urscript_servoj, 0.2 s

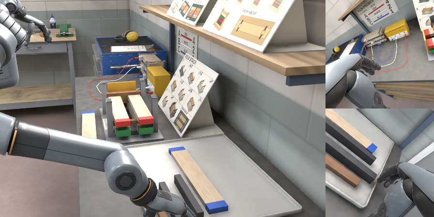R joints -55 44 29 100 63 -31 0, 184 -685 42, 1 0 -100, 86 -52 1, 75, tips 17 1 123, 28 92 125, 6 93 124, -17 93 121. L joints -5 64 21 131 61 -86 27, 480 397 336, 0 0 -100, -100 0 0, 96, tips 17 13 122, 29 -106 123, 6 -107 125, -18 -107 121. Torso joints 775. Camera -332 -1139 625, 69 63 -36, 67 -74 0
servoj([-0.9633, 0.7743, 0.5122, 1.7435, 1.1061, -0.5410, -0.0014]) # right
rq_move(56) # right
set_thumb([0.017, 0.001, 0.123]) # right
set_index([0.028, 0.092, 0.125]) # right
set_middle([0.006, 0.093, 0.124]) # right
set_ring([-0.017, 0.093, 0.121]) # right
servoj([-0.0914, 1.1097, 0.3729, 2.2872, 1.0626, -1.4933, 0.4640]) # left
rq_move(0) # left
set_thumb([0.017, 0.013, 0.122]) # left
set_index([0.029, -0.106, 0.123]) # left
set_middle([0.006, -0.107, 0.125]) # left
set_ring([-0.018, -0.107, 0.121]) # left
set_torso([0.775])

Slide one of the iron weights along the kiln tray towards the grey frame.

servoj([-0.9466, 0.7634, 0.4936, 1.7343, 1.0797, -0.5325, 0.0061]) # right
set_middle([0.006, 0.092, 0.124]) # right
set_ring([-0.016, 0.093, 0.121]) # right
servoj([-0.0913, 1.1099, 0.3744, 2.2870, 1.0636, -1.4940, 0.4636]) # left
